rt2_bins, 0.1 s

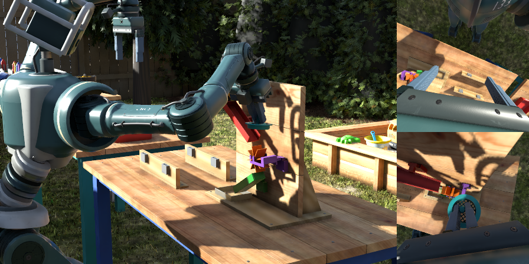R 484 -382 309, 46 11 -88, 26 -96 2, 12. L 298 3 471, 0 1 -100, 0 100 1, 110. Base. Camera -635 -1580 594, 59 78 -19, 80 -60 -1

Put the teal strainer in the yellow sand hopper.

0 129 144 142 128 124 146 255 128 128 128 128 128 128 0 128 128 128
